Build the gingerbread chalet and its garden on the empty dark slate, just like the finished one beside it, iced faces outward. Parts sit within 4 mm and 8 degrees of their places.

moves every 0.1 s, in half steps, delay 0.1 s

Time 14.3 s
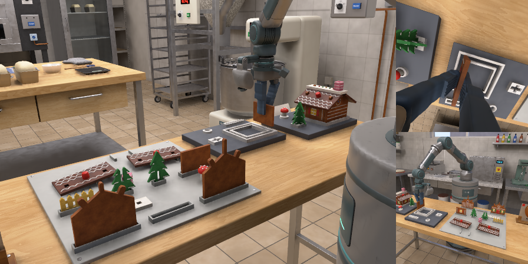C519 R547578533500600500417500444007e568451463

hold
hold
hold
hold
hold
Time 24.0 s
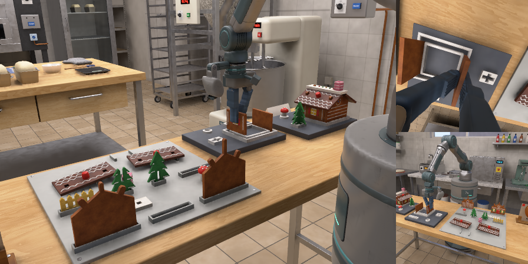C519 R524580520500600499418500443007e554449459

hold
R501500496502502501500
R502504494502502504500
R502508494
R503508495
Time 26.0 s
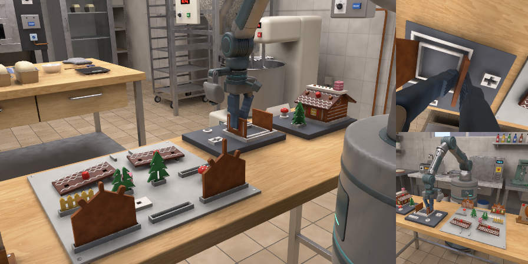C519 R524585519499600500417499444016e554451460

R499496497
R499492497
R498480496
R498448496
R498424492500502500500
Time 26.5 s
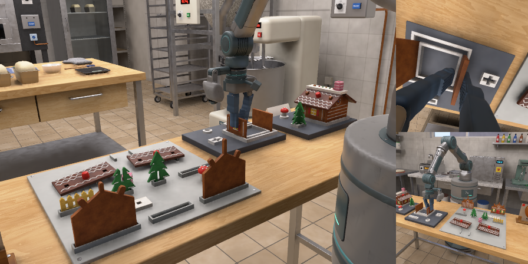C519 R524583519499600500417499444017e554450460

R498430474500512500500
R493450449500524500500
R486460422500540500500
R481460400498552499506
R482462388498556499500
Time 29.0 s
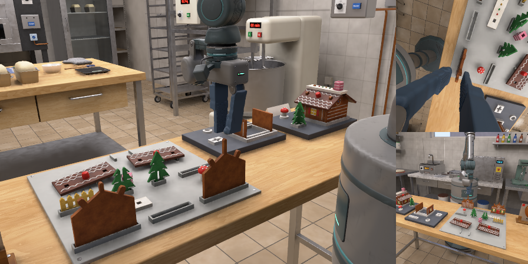C519 R509559434500600500443500582023e551413407

R503590500
R501598498
R504570498
R505530496500500500484
hold
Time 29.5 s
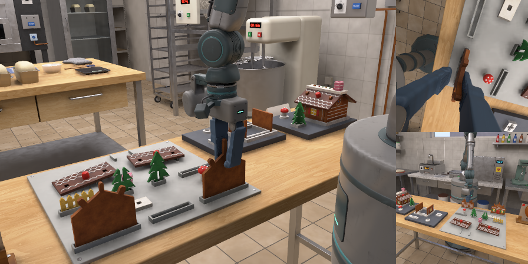C519 R509579434501600500443501582023e537424416

hold
hold
hold
hold
R502494497500500500497
R502482497
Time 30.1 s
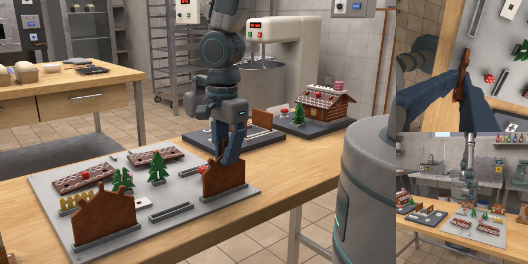C519 R509579434501600500443501582007e537425417

R501466498
R503452502500494500500
R506448512500486500500
R514460529500468500500
R520476546500450500500
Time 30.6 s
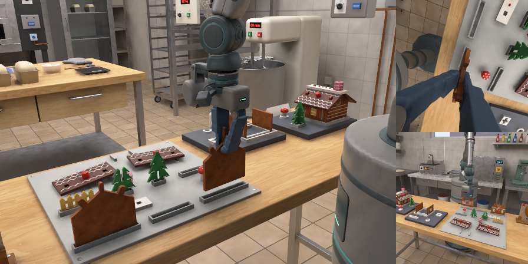C519 R510571435501600500440501580007e543420413

R526486555500440500500
R525486556500438500500
R526486555500438500500
R527486554501440502500
R527486554501440502500
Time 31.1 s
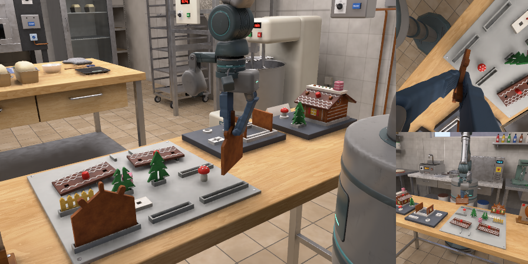C519 R515566448500600499409501542007e550418419

R526486553502438499500
R526488554502438500500
R526488554502438500500
R525486554500438500500
R526486553500438498500
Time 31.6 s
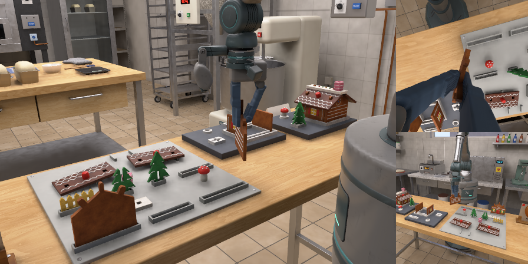C519 R522564462499600499401499489007e555418424

R527486553500440498500
R526486552502440501500
R526486552502440501500
R524486552502438501500
R525488552501438498500
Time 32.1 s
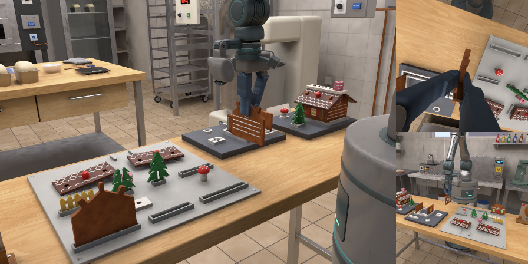C519 R528561476499600499421499439007e560419430

R526488553501438499500
R526486554502440499500
R525486553500440500500
R526486552500440500500
R525486553502438499500
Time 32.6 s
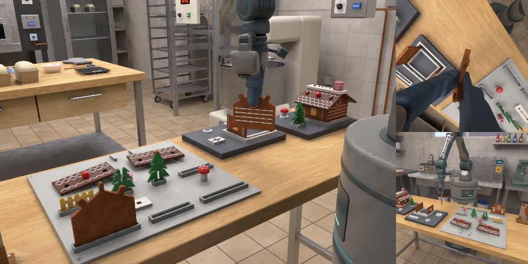C519 R534558491500600499464499407007e564422436

R525486553502438499500
R526486551502440500500
R526488553500440500500
R527488552500438500500
R525494553502438500500
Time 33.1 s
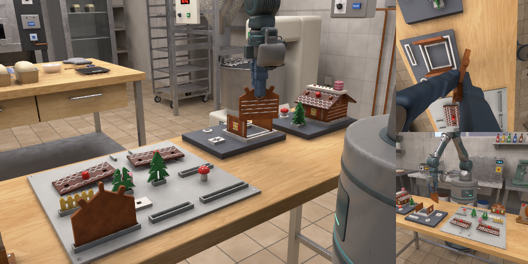C519 R540555505500600499517499401007e567425442

R525506549502442499500
R518540536503458499500
R510572519500476500500
R504576505500490500500
R502556501
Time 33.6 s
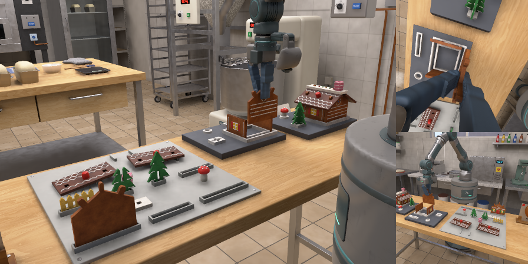C519 R545563516500600499556499417007e568433451

R501526496
R501506496
hold
hold
R501498498
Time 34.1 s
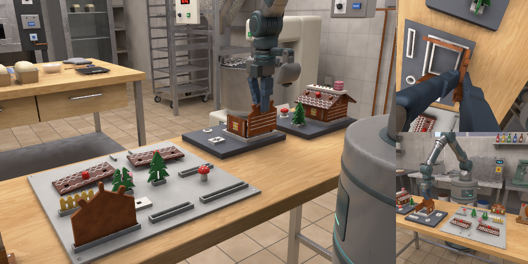C519 R545571516500600499557499418007e567437455

R497500500502502501500
R496502502
R493504503
R496506502
R498508499
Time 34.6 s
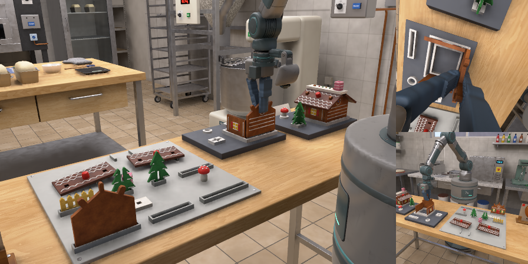C519 R544572517500600500556500417007e567438455

R502508497
R502508497
R501510498
R501510498
R502506497
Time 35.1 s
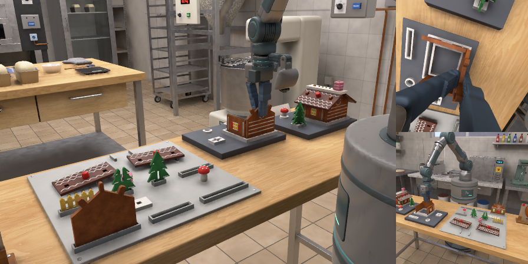C519 R544575517500600500556500417007e566439457

hold
hold
R501498498
hold
hold
hold
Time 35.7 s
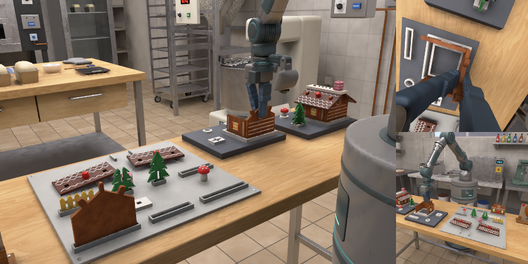C519 R544575517500600500556500417007e566440457

hold
hold
R501496498
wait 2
R502498497500500500510
R502500497
R502500497502500501500
hold
R501496496
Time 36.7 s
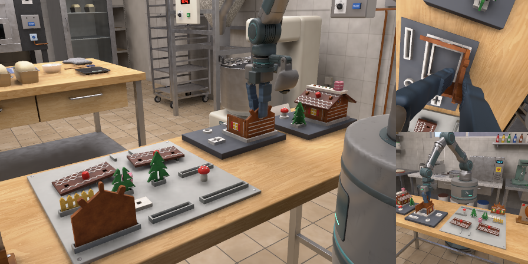C519 R544576517499600500556500417017e566440457

R501494496
R502480494
R503450495
R502422497
R501410498
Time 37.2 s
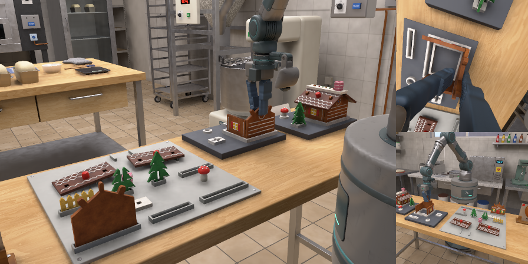C519 R544572516499600500556501417017e567437455

R496420492
R479444478
R455472459
R427494437
R409506421500500500504
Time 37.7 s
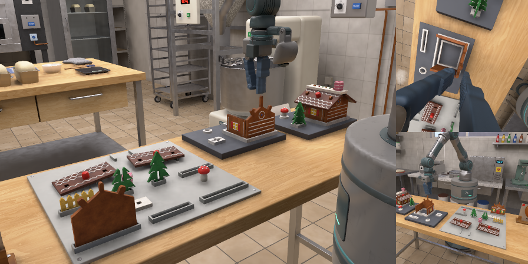C519 R540556513499600500556501417017e567428446

R402510413
R402512413
R401512415
R401512415
R401512415
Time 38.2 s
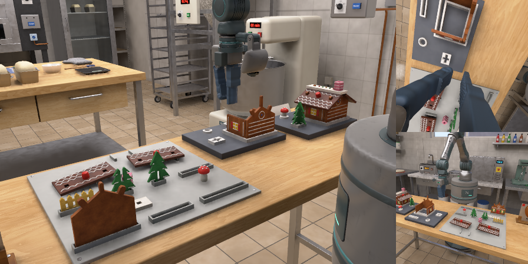C519 R516559492500600501556501417021e554426437

R403514414
R403516415
R402516416
R402518416
R402520416
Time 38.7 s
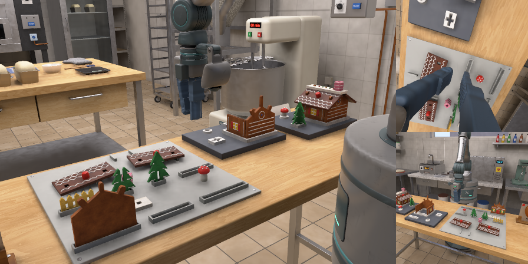C519 R490563471500600501556501417021e540429428

R402522416499502502500
R402522416
R403524415
R404524416
R404524417
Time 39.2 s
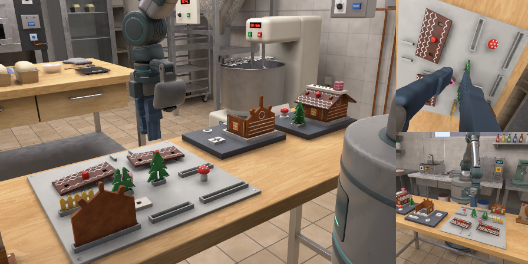C519 R465569450500600500555500417021e524436418

R404524417
R404526417
R406528420
R415532429
R429532440
